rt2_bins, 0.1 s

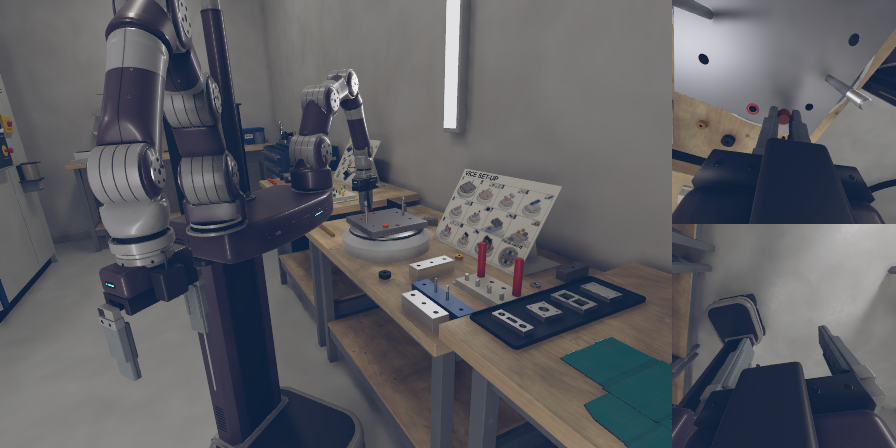R 268 -479 255, 0 0 -100, 0 -100 0, 94. L 48 563 145, 2 -1 -100, -38 -92 0, 19. Base. Camera 685 -720 537, -50 81 -30, 86 50 -6

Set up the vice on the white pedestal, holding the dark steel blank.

0 128 128 128 128 128 128 0 124 130 127 128 128 128 255 128 128 128
